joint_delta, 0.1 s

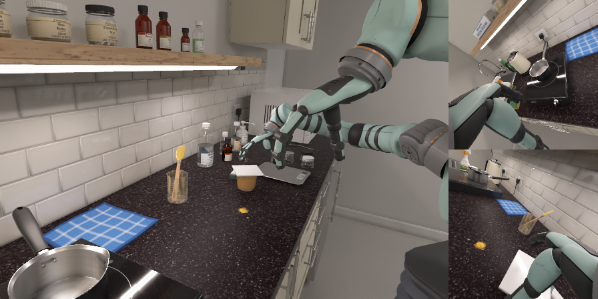R joints -28 72 45 89 124 -78 16, 339 -603 125, 10 34 -94, 98 -18 4, 81, tips 13 -21 98, 18 100 98, 3 100 100. L joints 122 32 -75 73 116 -105 102, 537 -40 346, 0 0 -100, -100 0 0, 81, tips 13 10 103, 18 -89 104, 3 -90 105. Torso joints 276. Camera 772 279 468, -31 -90 -30, -95 31 5

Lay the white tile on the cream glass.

R429475584560522469532500t499500499m500500500 L500500500500499500500500
